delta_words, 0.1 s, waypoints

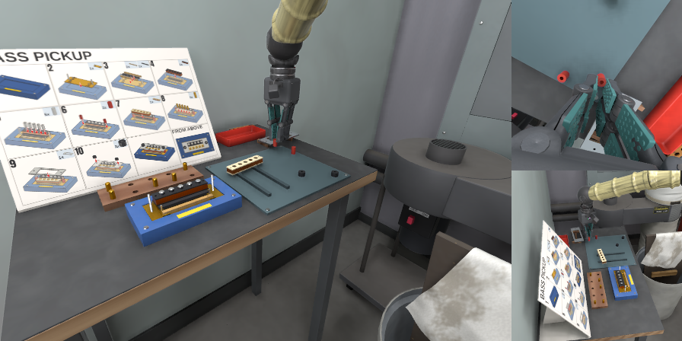R 67 228 696, 0 100 0, -79 -1 61, 11. Camera 274, 0 44 90, 100 -1 0

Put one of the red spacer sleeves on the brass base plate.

R left 8 up 36 near 16 tipaway 0 close 3
